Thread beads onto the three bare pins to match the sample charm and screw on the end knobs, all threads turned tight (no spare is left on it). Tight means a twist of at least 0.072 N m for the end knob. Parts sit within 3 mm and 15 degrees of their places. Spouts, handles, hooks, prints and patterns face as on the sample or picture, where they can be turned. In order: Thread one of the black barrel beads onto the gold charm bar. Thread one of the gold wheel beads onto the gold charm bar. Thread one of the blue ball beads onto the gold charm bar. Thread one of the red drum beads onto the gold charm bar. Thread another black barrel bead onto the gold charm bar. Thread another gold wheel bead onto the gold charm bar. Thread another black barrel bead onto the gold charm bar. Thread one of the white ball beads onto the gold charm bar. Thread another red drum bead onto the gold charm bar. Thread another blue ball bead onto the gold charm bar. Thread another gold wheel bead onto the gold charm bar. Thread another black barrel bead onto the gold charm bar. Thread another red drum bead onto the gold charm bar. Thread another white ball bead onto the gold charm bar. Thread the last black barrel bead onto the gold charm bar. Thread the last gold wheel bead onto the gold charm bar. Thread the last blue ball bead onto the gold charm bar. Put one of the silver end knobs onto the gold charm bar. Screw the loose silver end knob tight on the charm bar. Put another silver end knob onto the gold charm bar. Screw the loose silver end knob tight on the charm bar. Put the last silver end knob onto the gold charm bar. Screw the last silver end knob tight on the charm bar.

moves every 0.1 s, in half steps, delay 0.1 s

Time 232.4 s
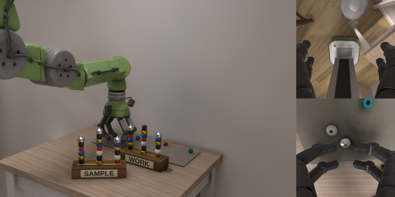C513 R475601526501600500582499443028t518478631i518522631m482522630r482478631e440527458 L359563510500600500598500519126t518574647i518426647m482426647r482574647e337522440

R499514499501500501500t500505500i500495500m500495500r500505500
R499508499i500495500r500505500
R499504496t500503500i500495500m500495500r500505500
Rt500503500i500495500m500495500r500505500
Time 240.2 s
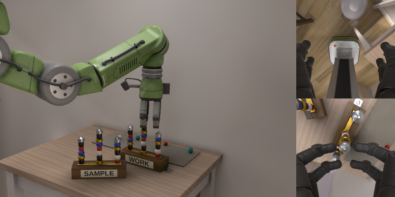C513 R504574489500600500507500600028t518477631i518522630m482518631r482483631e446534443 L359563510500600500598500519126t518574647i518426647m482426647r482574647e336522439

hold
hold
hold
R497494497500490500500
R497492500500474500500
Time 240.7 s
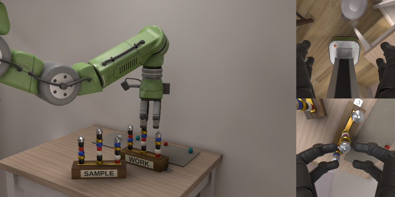C513 R504574489500600500506500600025t518479631i518520630m482520631r482480631e446534443 L359563510500600500598500519126t518574647i518426647m482426647r482574647e336522439

R497494506500442500500
R494498511500408500500
R490498513500394500500
R489498511500392500500
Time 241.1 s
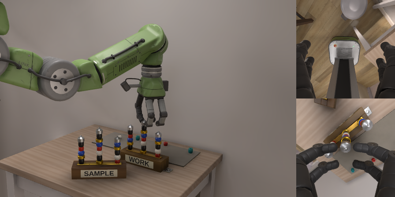C513 R503573491500600499455500589025t518479631i518520630m482520631r482480631e446531444 L359563510500600500598500519126t518574647i518426647m482426647r482574647e336522439

R486498509500392500500
R483498506500392500500
R483498503501390501500
R482498499501390501500
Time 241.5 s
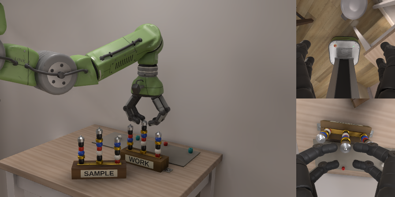C513 R500573493500600499404500527025t518479631i518520630m482520631r482480631e444527444 L359563510500600500598500519126t518574647i518426647m482426647r482574647e336522439

R482498496500392500500
R483498495500392500500
R484498490500392500500
R486498486500392500500
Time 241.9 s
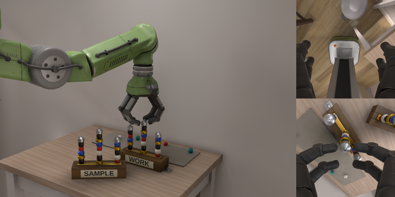C513 R497573493500600499415500447025t518479631i518520630m482520631r482480631e441524442 L359563510500600500598500519126t518574647i518426647m482426647r482574647e337522440

R488498483501392501500
R491498483501392501500
R496498482500390500500
R498498482500390500500t500503500i500497500m500497500r500503500
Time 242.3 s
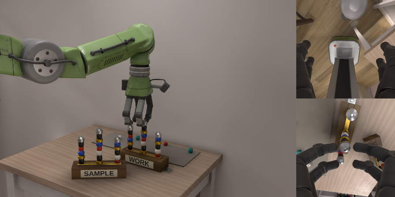C513 R495573490500600500482500402025t518479631i518520630m482520631r482480631e438520439 L359563510500600500598500519126t518574647i518426647m482426647r482574647e337522440

R501498482500392500500t500506500i500495500m500495500r500506500
R503500483500398500500m500495500
R503498489500428500500t500504500i500495500m500495500r500505500
R501498493500462500500t500500499i500497499m500497499r500504498
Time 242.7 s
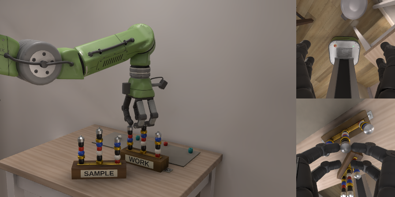C513 R495573486500600500556500417017t518484631i518517631m482516631r482485631e437521437 L359563510500600500598500519126t518574647i518426647m482426647r482574647e337522440

R499498496500494500500t500505496i500489494m500489494r500511494
R497498500500520500500t500510492i500482488m500483489r500517488
R494498506500558500500t500509494i500485491m500487492r500512492
R493496513501592499500t500507497i500489495m500496499r500504499
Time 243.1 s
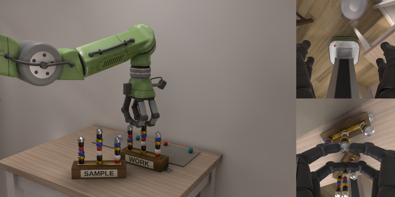C513 R495574486500600499553500416013t518485630i518514629m482507626r482494626e437521437 L359563510500600500598500519126t518574647i518426647m482426647r482574647e337522440

R495496514501608499500i500490496m500497500r500503500
R497496514500610500500
R500496514500608500500t500505497i500491496m500498500r500502500
R504498513500608500500t500504498i500493497m500501500r500500501
